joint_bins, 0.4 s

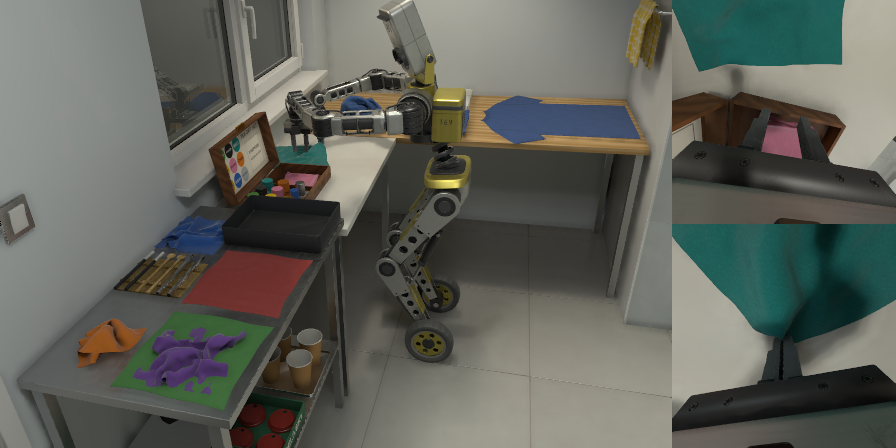R joints 82 41 -93 75 86 -81 -50, 530 -263 23, 0 0 -100, 99 -10 0, 2. L joints 87 13 -84 69 86 -94 -34, 522 46 110, -1 0 -100, -100 0 1, 39. Torso joints 358. Base. Camera -242 2148 959, 25 -84 -48, -96 -26 -5

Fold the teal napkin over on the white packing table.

128 128 128 128 128 128 128 5 125 124 128 133 126 129 148 91 128 128 128 128
